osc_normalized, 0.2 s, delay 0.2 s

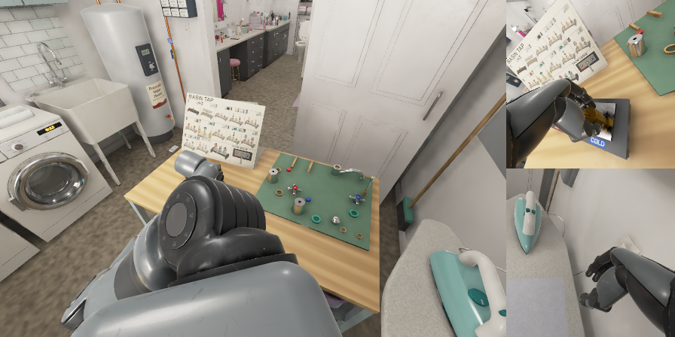R 527 -238 1109, 0 0 -100, 98 18 0, 34, tips 17 21 123, 26 72 125, 6 72 125, -15 72 121. L 47 641 968, -1 0 -100, -41 -91 0, 28, tips 16 -25 123, 26 -69 124, 6 -70 125, -13 -41 58. Base. Head 77 43. Camera 69 81 1551, 17 72 -68, 97 -23 0

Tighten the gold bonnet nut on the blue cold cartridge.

[0.000, 0.000, 0.000, 0.000, 0.000, 0.000, 0.28, 0.000, 0.000, 0.000, 0.000, 0.000, 0.000, 0.000, 0.000, 0.000, 0.000, 0.000, 0.000, -0.006, -0.002, -0.002, -0.001, -0.003, -0.605, 0.71, 0.000, 0.000, 0.000, 0.000, 0.000, 0.000, 0.000, 0.000, 0.000, 0.000, 0.000, 0.000, 0.000, 0.000, 0.000, 0.000, 0.000]
